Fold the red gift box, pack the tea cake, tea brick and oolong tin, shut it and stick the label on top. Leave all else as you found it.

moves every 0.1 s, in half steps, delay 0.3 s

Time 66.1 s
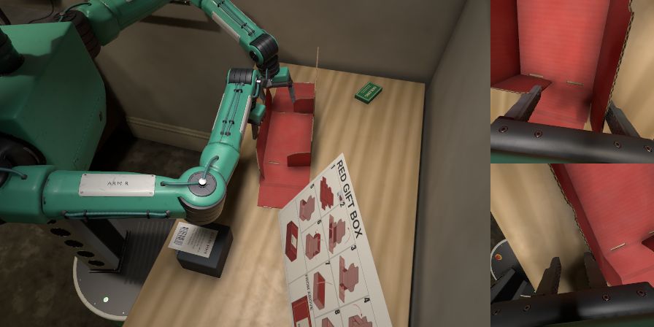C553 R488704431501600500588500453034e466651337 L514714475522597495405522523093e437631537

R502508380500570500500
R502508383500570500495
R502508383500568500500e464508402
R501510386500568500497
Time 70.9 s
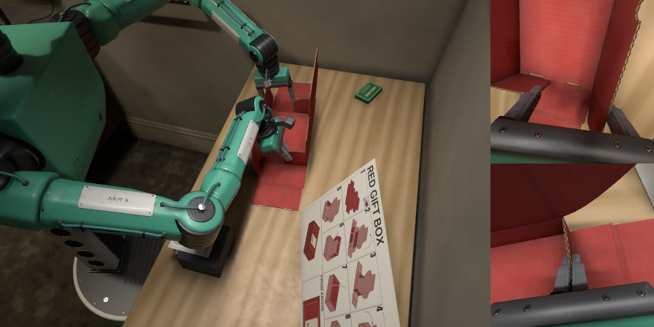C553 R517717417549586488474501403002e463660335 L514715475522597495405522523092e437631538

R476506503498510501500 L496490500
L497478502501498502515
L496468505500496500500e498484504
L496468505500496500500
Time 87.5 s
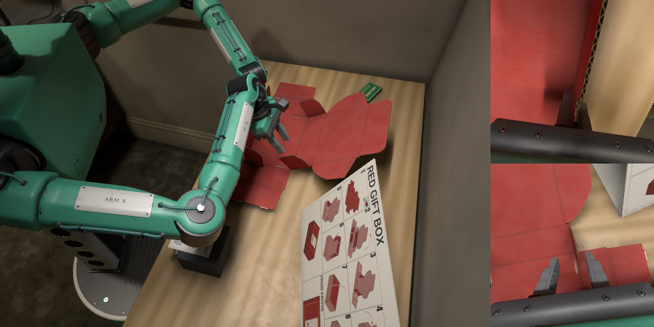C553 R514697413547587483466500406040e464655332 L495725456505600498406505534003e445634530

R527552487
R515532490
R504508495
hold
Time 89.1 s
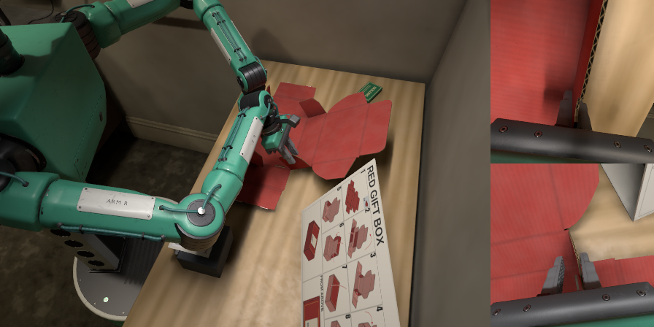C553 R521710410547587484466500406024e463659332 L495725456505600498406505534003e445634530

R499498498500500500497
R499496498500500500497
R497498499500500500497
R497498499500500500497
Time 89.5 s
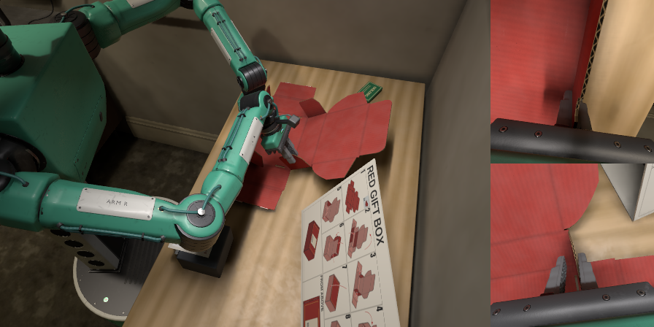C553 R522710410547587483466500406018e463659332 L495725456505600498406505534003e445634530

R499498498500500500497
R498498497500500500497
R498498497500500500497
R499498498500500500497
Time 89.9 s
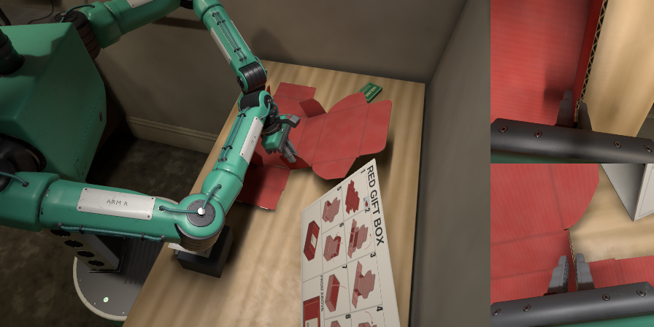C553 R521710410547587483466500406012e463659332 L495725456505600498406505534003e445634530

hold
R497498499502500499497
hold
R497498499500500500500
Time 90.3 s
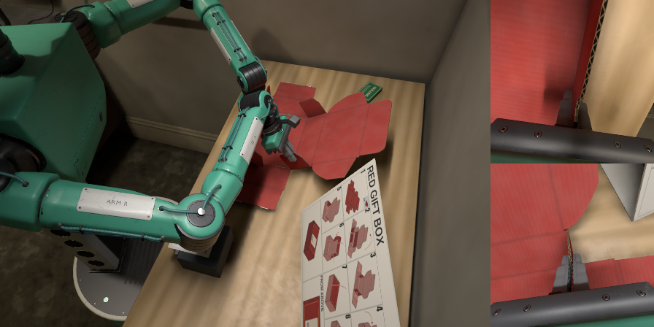C553 R522710410547587483466500406004e463659332 L495725456505600498406505534003e445634530

R494500499
R480504506
R463510512500500500506
R451518519e495512508
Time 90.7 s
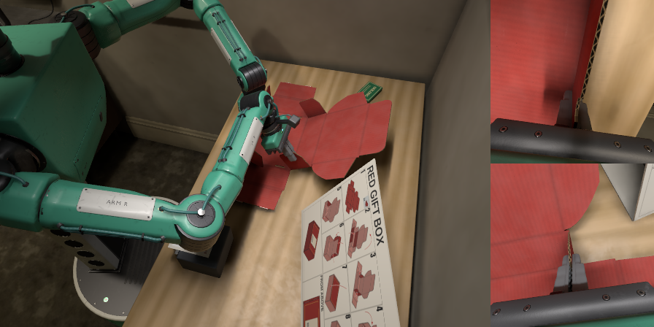C553 R521710410547587483466500406002e463659332 L495725456505600498406505534003e445634530

R449526520502498506506
R452536518
R456544516
R465548512
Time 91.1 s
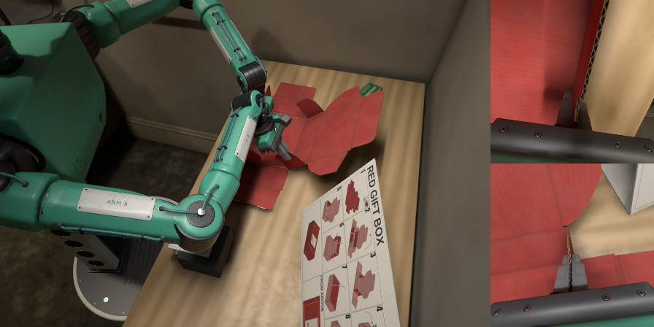C553 R515710412550585481465500406003e463661333 L495725457504600498406505535003e445634530

R473546510
R484534505502498503500
R493516500
hold
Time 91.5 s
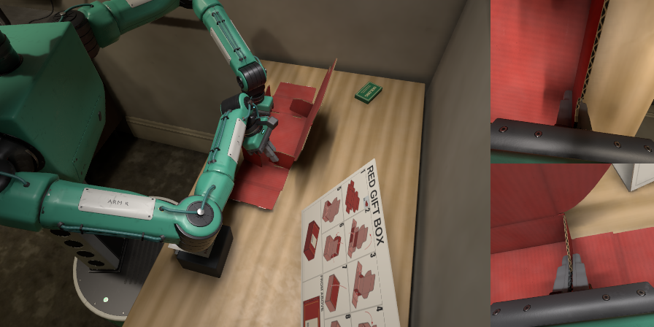C553 R507718415548586482466500406003e460666334 L495725457504600498406505534003e445634530

hold
R499506498499498503490
L501498497499498498520
L497496499
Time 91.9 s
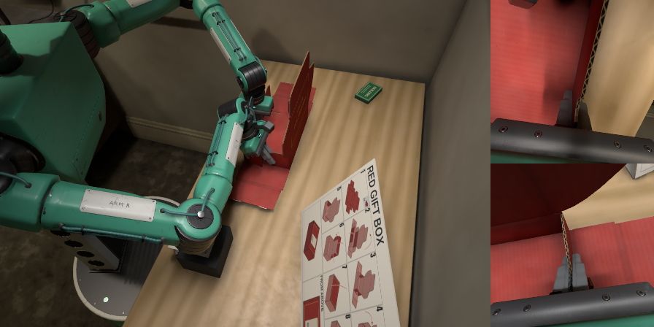C553 R506720416548586483466501406003e460667334 L495725457504600498406505534003e445634530

L496494500502500499532
L494490502502500499500
R499506498 L492482503
L493440507500500504500
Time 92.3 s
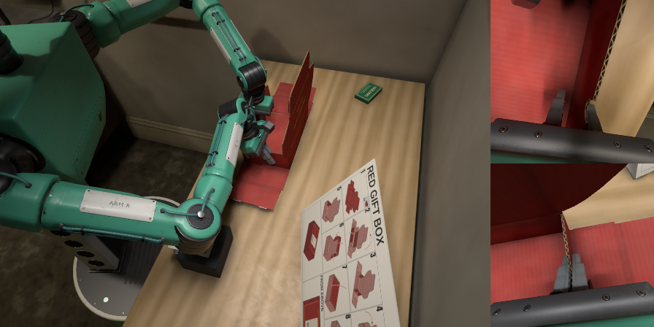C553 R506720416548586483466501406002e460667334 L495725457505600498406505534033e445634530

Re500502504 L493396511502496506500e488450515
L496390519500480504500e481448519
L498412527498458504500e474464523
L504446533493430500500e467482530
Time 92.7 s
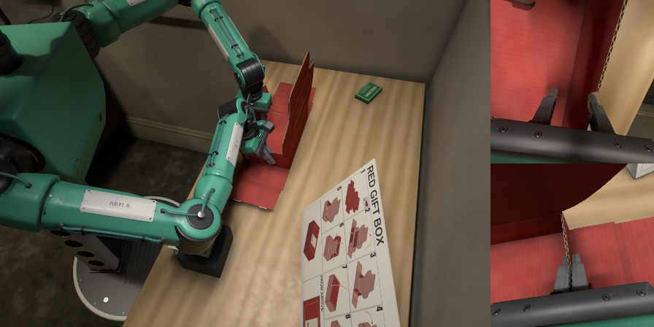C553 R506720416548586483466501406002e460667334 L494716458503600499406504533045e442628533

L505476535489412498500
L505490535488404496500
L505492535490402495500
L505492535490402495500e471502521
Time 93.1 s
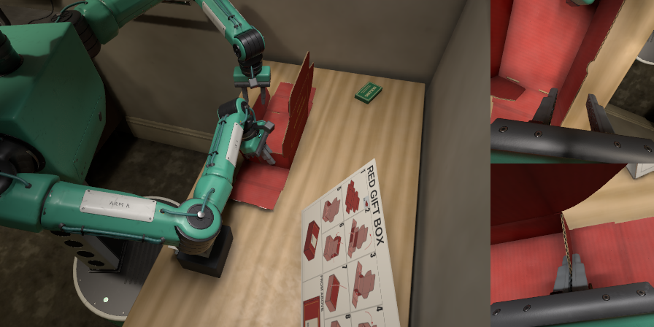C553 R506720416548586483466501406002e460667334 L494701464504600496400503494045e435624539

Re500498504 L506494536488402496500e471500521
L506494536488404496500e471506521
L506496536486404497500e475504516
L505500535484404501500e478510514
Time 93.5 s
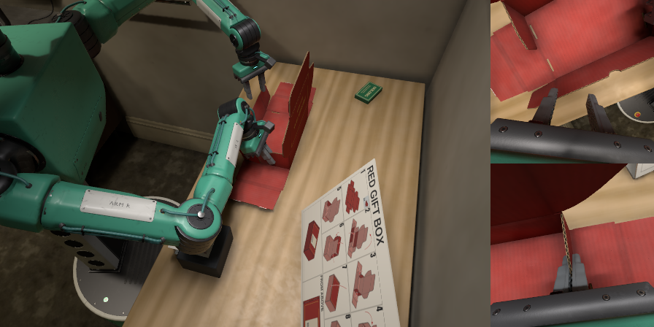C553 R506720416548586483466501406002e460667334 L495699473512599493436502423045e427625545

L508500531481404503500e478508514
R499506498499500503500 L506504529478402502500e476510515
L507504526478404502500e476508515
L508504528478404502500e482504509
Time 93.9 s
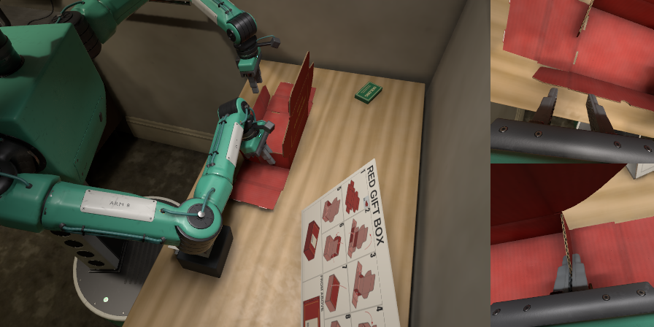C553 R506720416548586483466501406002e460667334 L497699480518598493494494400045e421626549

L508506528478404502500
L508510528478408502500
L510518527479416501500
L514540515487444501500
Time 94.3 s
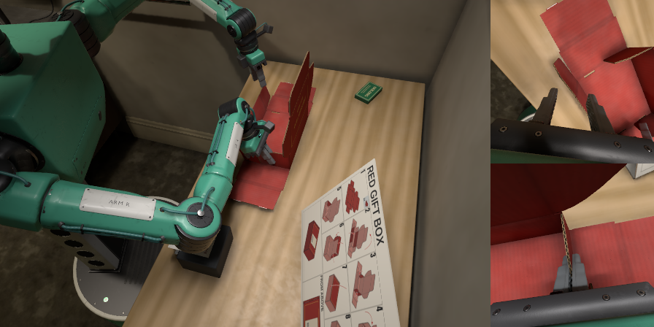C553 R506720416548586483466501406002e460667334 L499700487522597490561478424045e416627551

L517560501496476500497
L519570493e537520479
L518566491500500500460e533516481
L510540494500500500460
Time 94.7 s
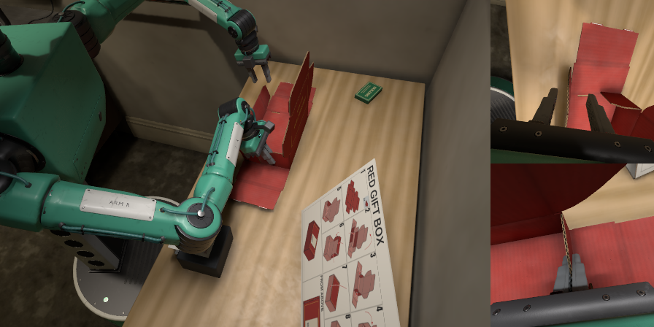C553 R506720416548586483466501406002e460667334 L501707491526596490590473467044e417631551

L503512498502500499479
hold
hold
hold
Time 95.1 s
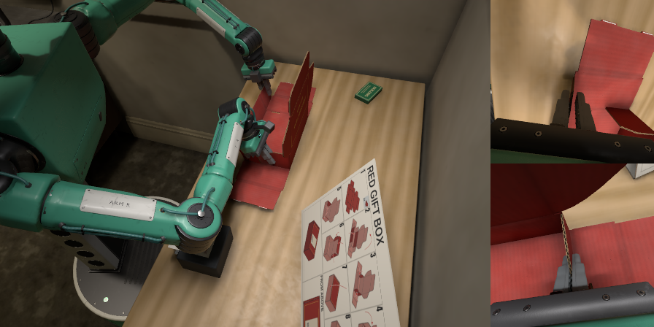C553 R506720416548586483466501406002e460667334 L505718490525596491591473468003e421633549

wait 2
L509494492510530496500
L521490484516562492500
L524490478519574493500
L522490474519574493500e532490480
L517492470519574493500
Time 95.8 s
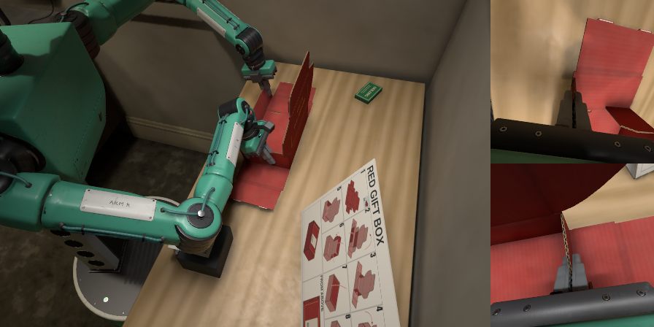C553 R506720416548586483466501406002e460667334 L506718489526596491584473453002e423633548

L513492468519574493500
L509494466519574493500
L504494465519574493500
L499496465517574494500e523492483
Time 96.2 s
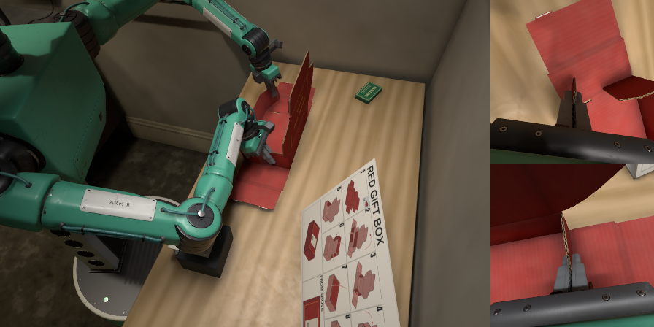C553 R506720416548586483466501406002e460667334 L511716484525596491544480413002e429632544

L496498464517574494500e521488484
L492498465517574494500
L487500468517574494500
L482500468517574494500
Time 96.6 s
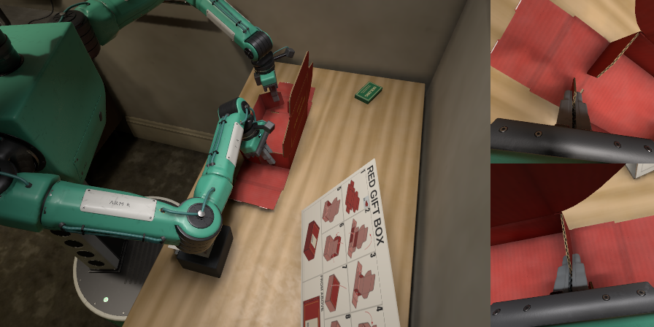C553 R506720416548586483466501406002e460667334 L512715477525596491490493401002e433630541

L479502471517574494500e512496490
L475504476517574494500e512492493
L473504479517572494500e506494494
L473506484516564495500e504496495
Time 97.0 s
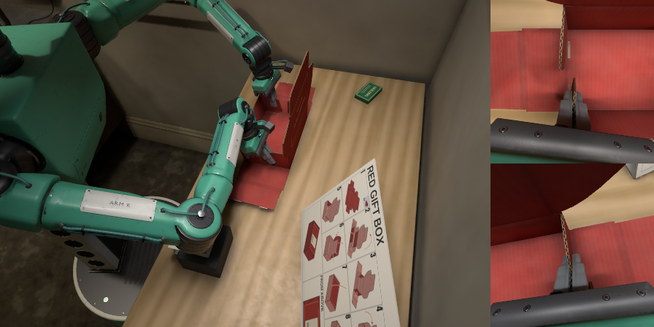C553 R506720416548586483466501406002e460667334 L509715471525596491439508421002e436629539

L476506489515556498500
L476506492515552498500
L478504495512546497500
L486502497506528498500
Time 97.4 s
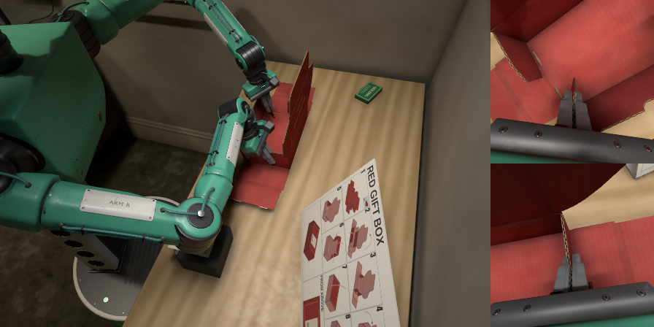C553 R506720416548586483466501406002e460667334 L504716467525596491409520463002e436627538

L496500498501504502500
L510498501493474504500
L520494506486448504500e507504493
L524494508483436506500e503506498
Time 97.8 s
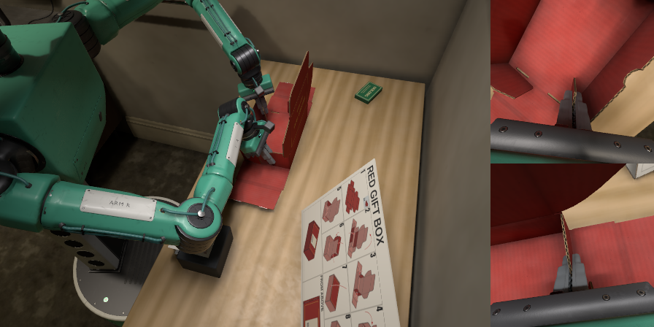C553 R506720416548586483466501406002e460667334 L501717466524597491403523490002e436627539

L525494513483434506500e502506499
L522496517483432506500e502506499
L521496518483434506500
L517496520483434506500
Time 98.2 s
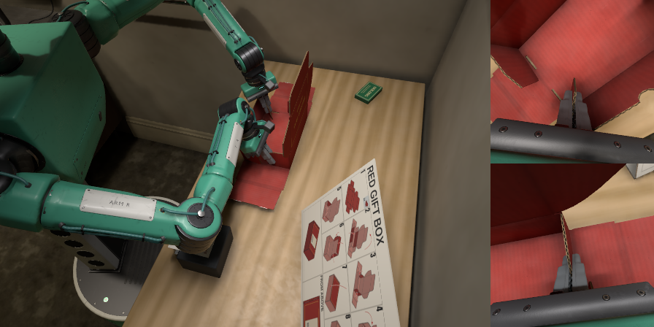C553 R506720416548586483466501406002e460667334 L506716467524597491414517453002e436628538

L516498521483438506540
L509498514488460503540
L502498503496486500540
L499498498500498500521
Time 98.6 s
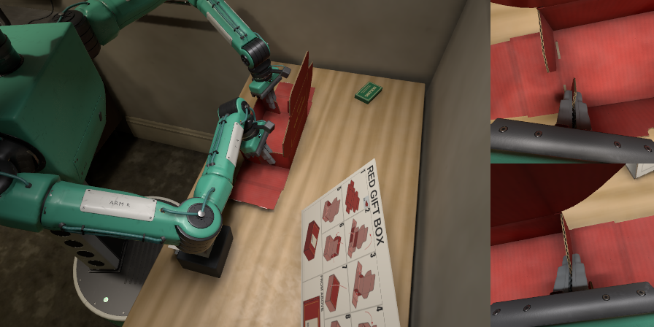C553 R506720416548586483466501406002e460667334 L510715472524597491446506416002e435630539

hold
hold
L503500498498500497500
L528504492491494482500
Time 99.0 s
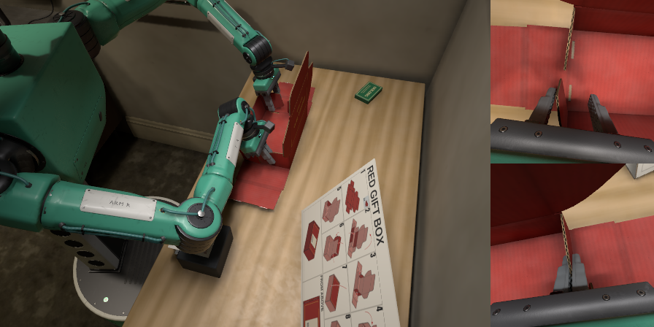C553 R506720416548586483466501406002e460667334 L511715473524597490457502410051e435630540

L555510486484488467500
L563512484483486461500e504526495
L554514485485488465496e504524495
L536516486491494478500
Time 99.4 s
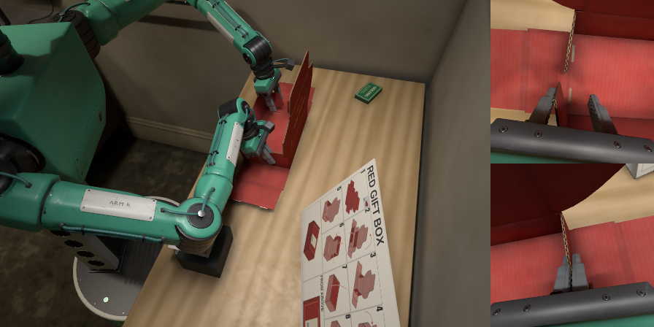C553 R506720416548586483466501406002e460667334 L515716472533594487460502408051e434633540

L521518492495498489495
L513518494496500493500
L508518495497500495500
L502518496
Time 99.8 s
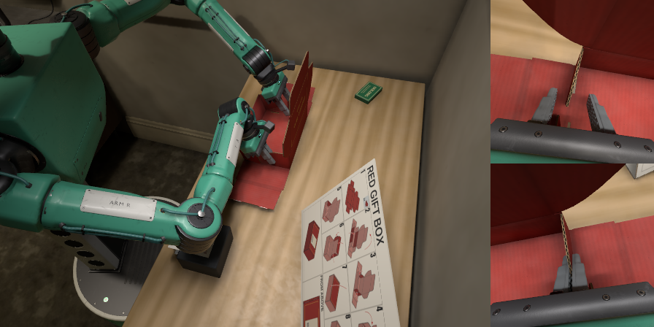C553 R506720416548586483466501406002e460667334 L525720469552584482466501406044e435637539

hold
hold
hold
L497500499501496497478
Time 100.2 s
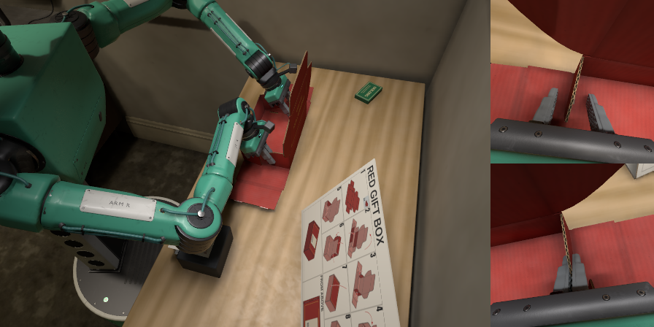C553 R506720416548586484467501406002e460667334 L527723468553583481466500406044e436639538

L497500499501494497460
L498502497499494498460
L496502498499492498479
L496508498
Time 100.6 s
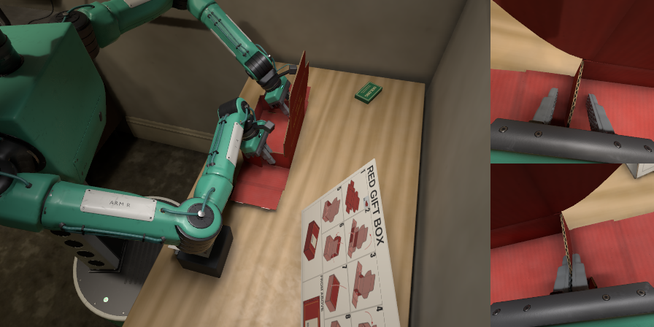C553 R506720416548586484467501406002e460667334 L527723469554582482468501405032e436639538

L497512499
hold
hold
R498502497499500503510
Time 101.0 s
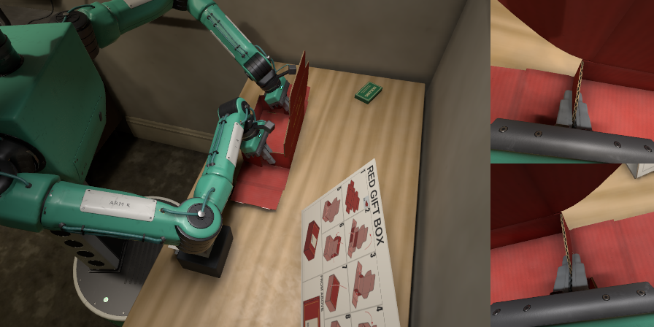C553 R506720416548586484467501406002e460667334 L527723468555582483471500404002e436640538

R498498497499500503520
R498494497
R499482498
R489446502500498504500
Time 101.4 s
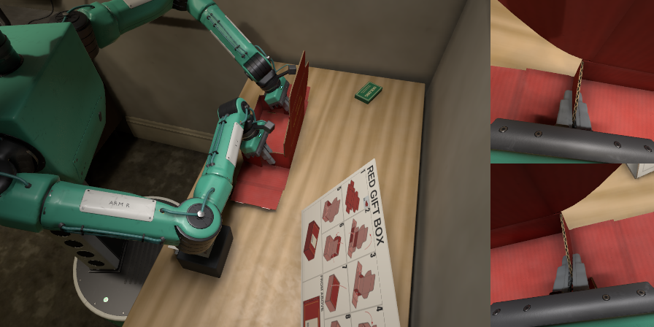C553 R505720416548586484467501406022e460667334 L527723468555582483471500404002e436640538

R479412497504494510500e514460484
R470414472505494516500
R467440440507496522494
R468476412508498523500
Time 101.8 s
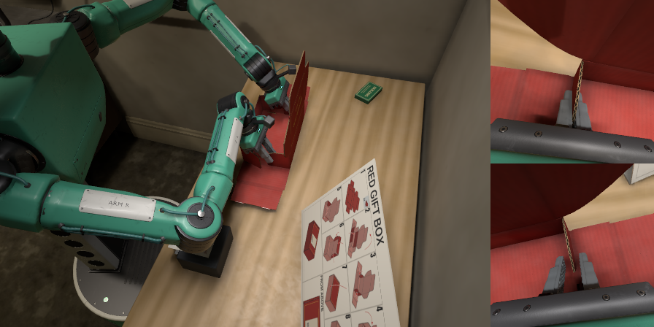C553 R503709416545588486469500405022e462662332 L527723468555582483471500404002e436640538

R470500393509500525500e475508393
R475520386508500528500
R482528386508500528500
R492540389508500531500
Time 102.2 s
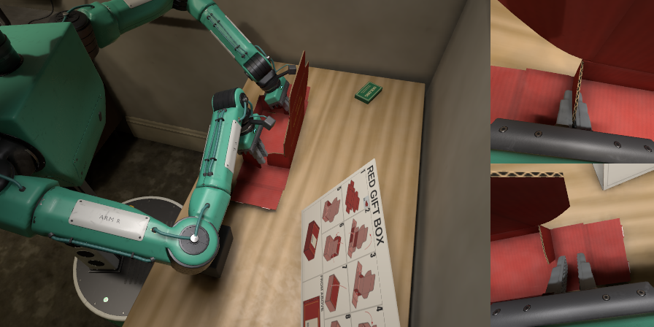C553 R497702399530595492471501404016e460661314 L527723468555582483471500404002e436640538

R499550397509500532497
R500570417507500526500e461520446
R501584442506502517500e468526468
R500574469504500510500e481526488
